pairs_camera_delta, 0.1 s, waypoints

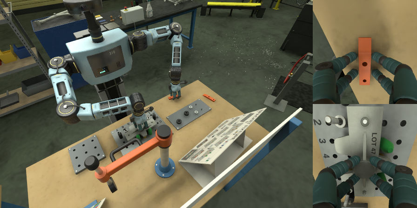R -94 136 930, 0 68 74, 56 61 -56, 15, tips 20 -15 129, 19 16 129, -19 16 129, -19 -17 130. L 138 -60 1184, 5 67 74, 29 70 -65, 25, tips 19 20 131, 19 -21 131, -19 -21 131, -19 21 131. Base. Camera 862, -5 -67 -74

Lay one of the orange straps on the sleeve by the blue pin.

R: position x=-1 y=-10 z=-11 rotation rx=-0.5 ry=-0.1 rz=+0.5 grip=+20 thumb thumb_x=-1 thumb_y=-12 thumb_z=+1 index index_x=+0 index_y=+11 index_z=+1 middle middle_x=+0 middle_y=+12 middle_z=+1 ring ring_x=+0 ring_y=-11 ring_z=+0 | L: position x=+0 y=+0 z=+0 rotation rx=-0.1 ry=+0.1 rz=-0.1 grip=-24 thumb thumb_x=+0 thumb_y=-24 thumb_z=-12 index index_x=+0 index_y=+36 index_z=-19 middle middle_x=+0 middle_y=+36 middle_z=-19 ring ring_x=+0 ring_y=-36 ring_z=-19 | base forward=+1 left=-1 turn_left=+0.0
